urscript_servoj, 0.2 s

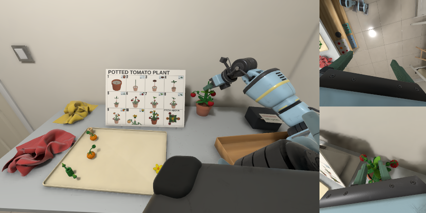R joints 147 126 -88 98 -102 70 -1, 275 -782 172, 62 -35 -70, -50 -87 0, 32. L joints 19 138 38 90 139 -104 28, 412 339 411, 0 0 -100, 0 100 0, 110. Torso joints 360. Base. Head -60 32. Camera 175 -78 463, 42 -74 -53, -87 -50 0
servoj([2.5721, 2.1954, -1.5434, 1.7137, -1.7882, 1.2217, -0.0142]) # right
rq_move(180) # right
servoj([0.3378, 2.4095, 0.6623, 1.5755, 2.4249, -1.8195, 0.4956]) # left
rq_move(0) # left
set_torso([0.360])
set_base([0.000, 0.000, 0.0000])
set_head([-1.0482, 0.5574])

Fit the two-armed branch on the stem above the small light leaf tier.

servoj([2.5759, 2.2189, -1.4986, 1.7757, -1.7903, 1.2779, 0.0145]) # right
servoj([0.3364, 2.4084, 0.6615, 1.5774, 2.4241, -1.8177, 0.4957]) # left
